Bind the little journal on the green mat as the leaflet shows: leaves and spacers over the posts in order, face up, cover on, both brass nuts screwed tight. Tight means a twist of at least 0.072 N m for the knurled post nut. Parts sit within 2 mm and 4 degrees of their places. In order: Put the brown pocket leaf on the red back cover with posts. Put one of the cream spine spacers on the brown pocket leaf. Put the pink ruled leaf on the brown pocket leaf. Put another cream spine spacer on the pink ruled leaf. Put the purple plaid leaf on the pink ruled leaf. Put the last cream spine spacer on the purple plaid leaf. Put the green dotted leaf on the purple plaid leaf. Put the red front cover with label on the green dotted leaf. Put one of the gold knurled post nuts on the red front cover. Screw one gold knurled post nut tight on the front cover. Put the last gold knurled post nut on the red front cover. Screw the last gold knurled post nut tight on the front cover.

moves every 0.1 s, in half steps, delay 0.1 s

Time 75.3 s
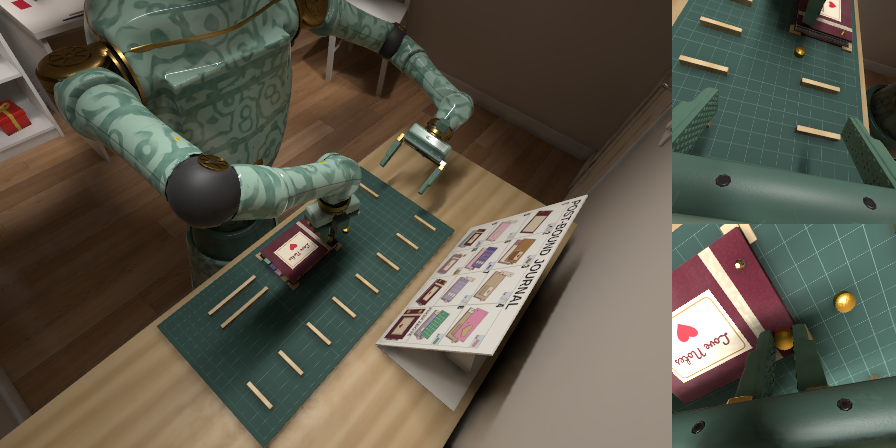C553 R513686373500600500590500544017e466597331 L555673413442557441426493566110e551633508

R500500500499610504500
R498500500499612504500
R498500500501612504500
R498502500501612504500e490532490
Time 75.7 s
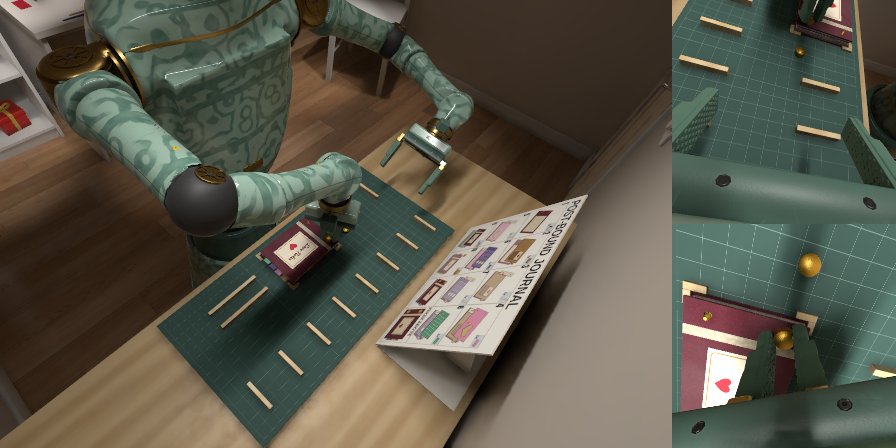C553 R513687373500600499594500466017e465600330 L555673413442557441426493566110e551633508

R498502500501612504500
R498502500501612504500
R498502502501612504500
R498502502501612504500
